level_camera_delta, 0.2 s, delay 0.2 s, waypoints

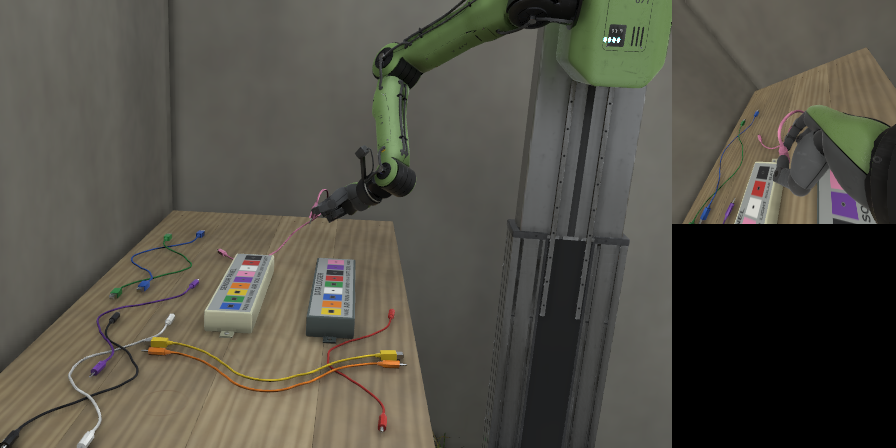R -39 391 1467, -86 49 -12, 0 24 97, 3, tips 19 34 107, 20 58 107, 7 46 63, -10 43 56. Base. Camera 543, 1 27 96, 100 -4 0

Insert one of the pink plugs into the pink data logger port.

R537506499520472475498t501507497i501491495m500500499r500501500 B500500500
